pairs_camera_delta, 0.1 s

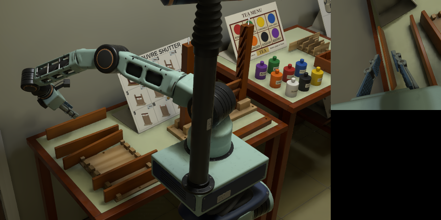R -379 2 1909, 33 38 86, 58 64 -50, 38. Base. Camera 1169, 1 -84 -55

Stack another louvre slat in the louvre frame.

position x=+14 y=+5 z=+24 rotation rx=-0.1 ry=+0.1 rz=+0.0 | base forward=+0 left=+0 turn_left=+0.0
